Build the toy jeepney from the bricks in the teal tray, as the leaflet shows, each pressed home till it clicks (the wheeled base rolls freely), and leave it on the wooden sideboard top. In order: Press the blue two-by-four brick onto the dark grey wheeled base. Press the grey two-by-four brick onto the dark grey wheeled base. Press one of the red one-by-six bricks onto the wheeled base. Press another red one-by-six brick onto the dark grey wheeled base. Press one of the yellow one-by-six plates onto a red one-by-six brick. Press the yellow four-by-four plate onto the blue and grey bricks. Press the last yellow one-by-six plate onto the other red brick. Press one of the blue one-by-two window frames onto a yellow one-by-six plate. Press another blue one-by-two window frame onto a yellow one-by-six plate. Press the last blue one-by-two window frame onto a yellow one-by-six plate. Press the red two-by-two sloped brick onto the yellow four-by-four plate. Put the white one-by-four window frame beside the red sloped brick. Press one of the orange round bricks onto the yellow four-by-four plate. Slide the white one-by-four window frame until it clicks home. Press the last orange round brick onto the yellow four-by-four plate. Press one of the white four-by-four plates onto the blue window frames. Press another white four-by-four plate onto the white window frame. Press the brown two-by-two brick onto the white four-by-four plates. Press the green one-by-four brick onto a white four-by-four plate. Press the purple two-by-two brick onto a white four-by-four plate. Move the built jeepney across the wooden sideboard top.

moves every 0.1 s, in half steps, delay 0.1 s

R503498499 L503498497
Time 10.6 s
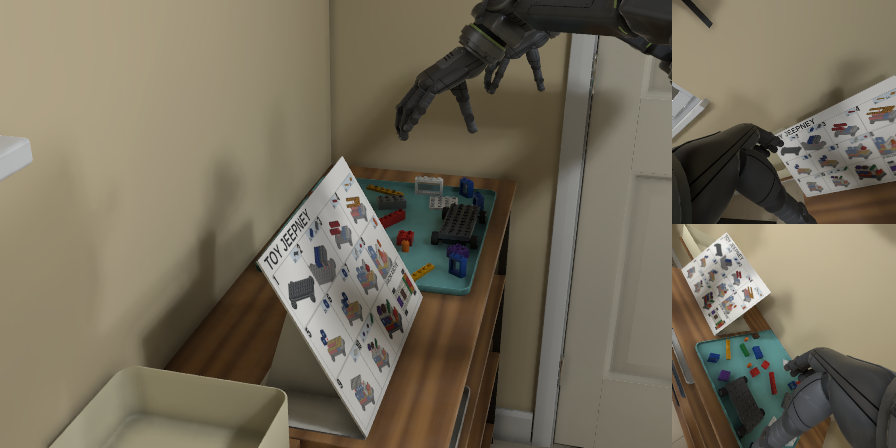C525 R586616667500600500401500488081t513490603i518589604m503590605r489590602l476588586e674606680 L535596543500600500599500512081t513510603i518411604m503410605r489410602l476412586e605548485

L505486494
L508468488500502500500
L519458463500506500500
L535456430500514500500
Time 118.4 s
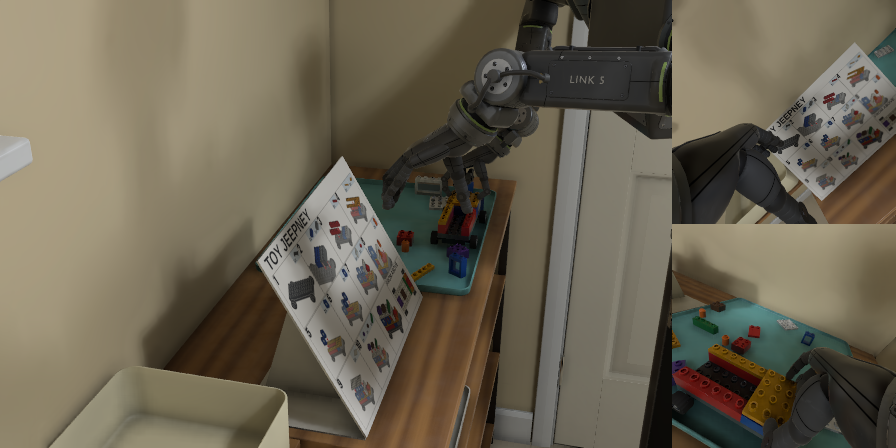C525 R566680683489593464404499528035t513507596i513572597m506537553r492536547l482536543e611575722 L530613517500600500595500469081t513510603i518411604m503410605r489410602l476412586e614560467

hold
hold
R502504501t500514499i501485498m500501500
R502506501
R502510501t500515498i502485497
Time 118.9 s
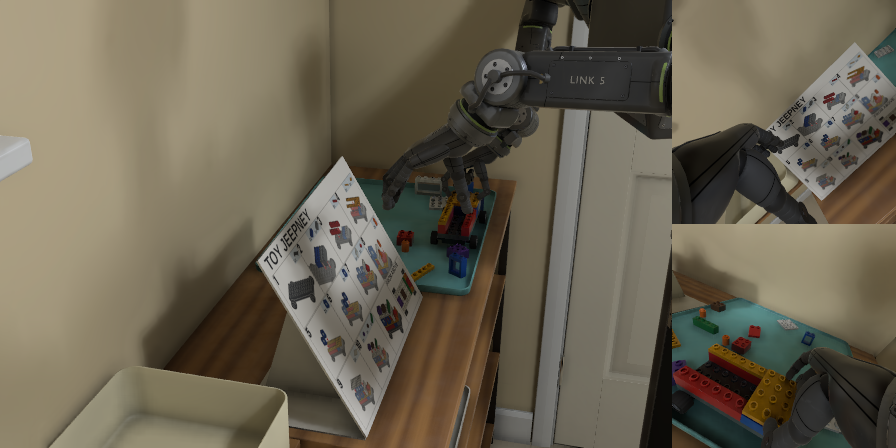C525 R566680683489593464404499528036t513507596i513572597m506537553r492536547l482536543e610575722 L530613517500600500595500469081t513510603i518411604m503410605r489410602l476412586e614560467

R502514501
R502518501
R502520501
R502524501
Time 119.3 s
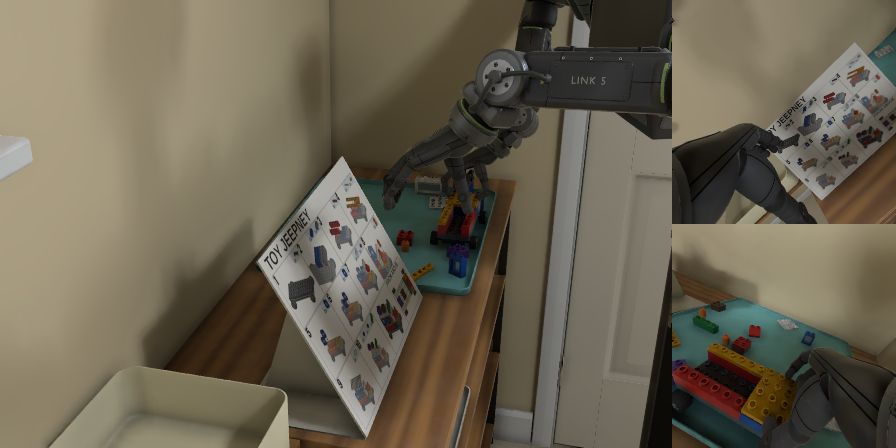C525 R566681683488593464404499528036t515507595i514572597m506538553r492536547l482536543e610575722 L530613516500600500595500469081t513510603i518411604m503410605r489410602l476412586e614560467

R502526501
R501530503
R501532503
R503536503
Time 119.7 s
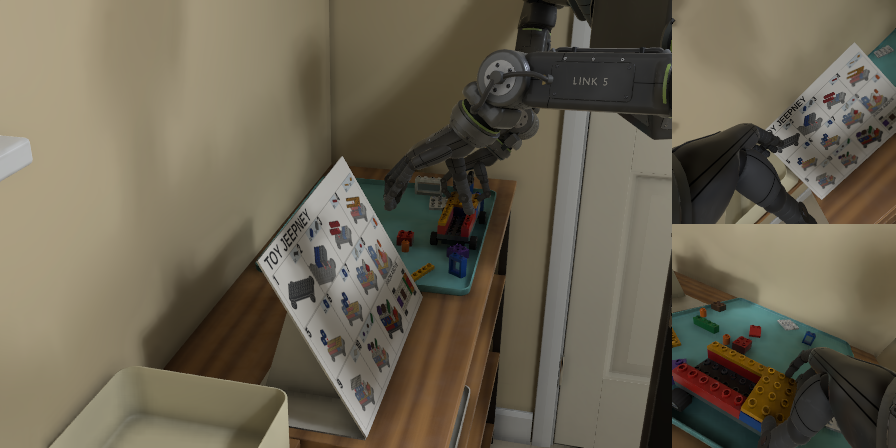C525 R566682683488592464404498528036t516507594i516573595m506538553r492536547l482536543e608576722 L531613516500600500595500469081t513510603i518411604m503410605r489410602l476412586e614560467

R501534503
hold
R501532503
hold
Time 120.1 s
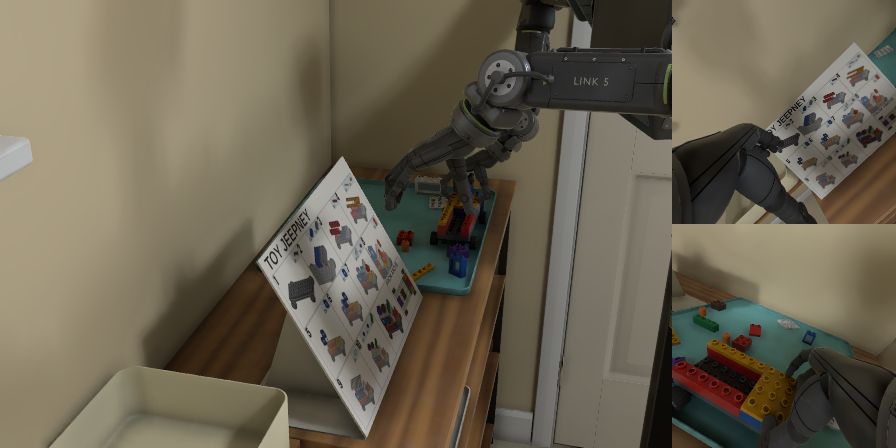C525 R566683683487592464404497528037t517506594i516573594m506538553r492536547l482536543e607577721 L531613516500600500595500469081t513510603i518411604m503410605r489410602l476412586e613560467

hold
hold
hold
hold
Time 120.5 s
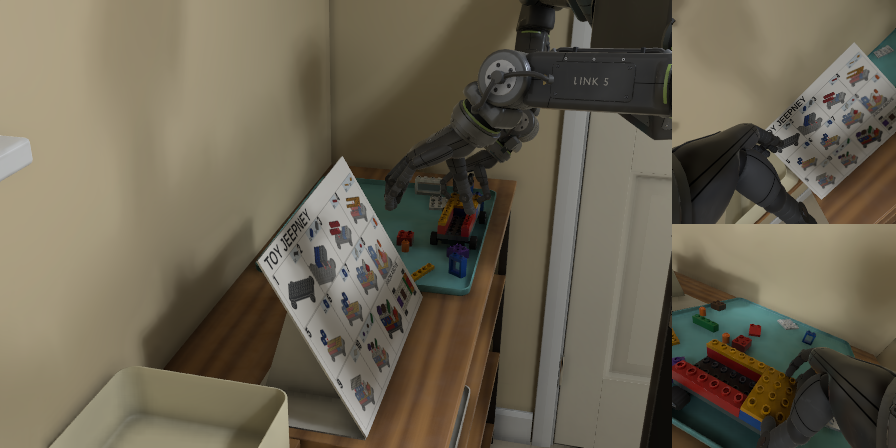C525 R566683683487592464404497528037t517506594i516573594m506538553r492536547l482536543e607577721 L531613516500600500595500469081t513510603i518411604m503410605r489410602l476412586e613560467

R502514501t498511501i499489502
R502498501t499504501i499496501
R502492501t500499500i500500501
R500490500t500498501i500501501
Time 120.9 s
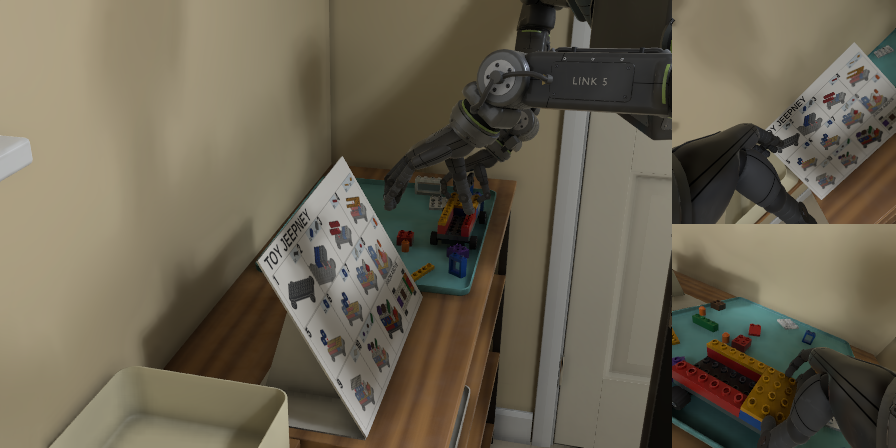C525 R566682683488593464404498528036t517507594i516573595m506538553r492536547l482536543e608576722 L530613516500600500595500469081t513510603i518411604m503410605r489410602l476412586e613560467

R501476498t501497502i501503502
R498462490503502499500t501497503i501504504e519476507
R480458462507506499500t499497503i499502503m500499503r500499502l500499501
R460466429513508495500t497499502i497500501m500500505r500499503l501498503
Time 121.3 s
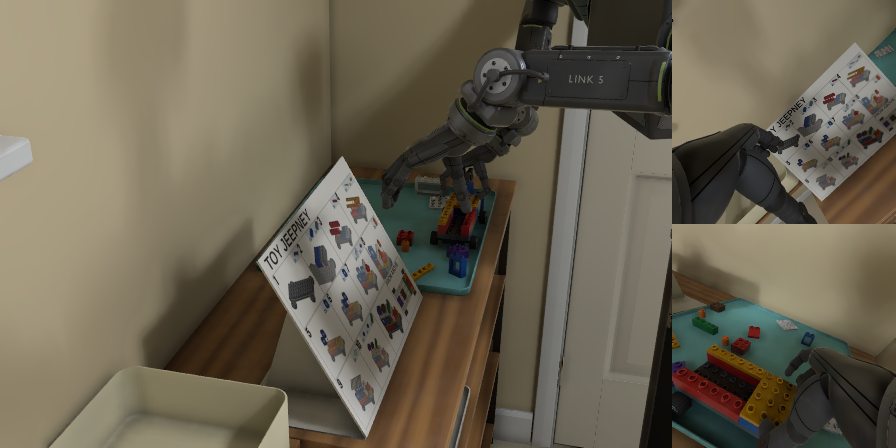C525 R566679683489593464404499528041t517503596i517576598m506538553r492536547l482536543e612574722 L530612517500600500595500469081t513510603i518411604m503410605r489410602l476412586e614560467

R443480403519510493500m500500505r500497504l500499503
R440492393521512492500t497501500i498499500m500500505r500499505l501498503
R443502394522512490500m499499504l500499504
R449508401519512491500i499500500m499499504r500501503
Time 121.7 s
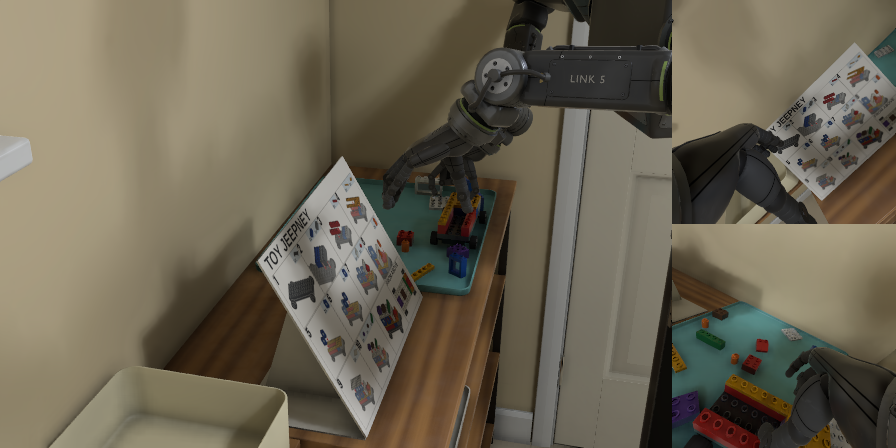C525 R556674669490596474406499534042t514502598i514576599m506538559r492533552l482534546e602579720 L530612517500600500595500469081t513510603i518411604m503410605r489410602l476412586e614560467

R461518422517508492500r500500502
R472524445511506496500m500500501l500500502
R486518469507504499500
hold
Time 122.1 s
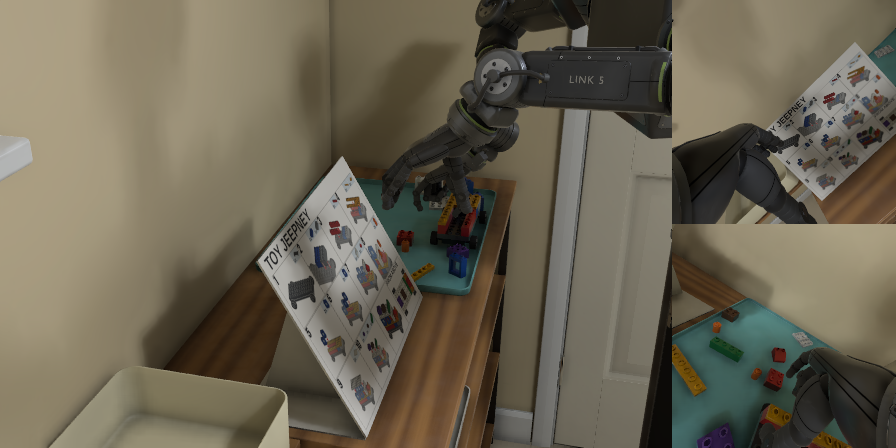C525 R548677654494599485408500540041t513503598i513576599m505537562r492534555l482533549e586591712 L530613517500600500595500469081t513510603i518411604m503410605r489410602l476412586e614560467

R499502497
hold
hold
R502500501
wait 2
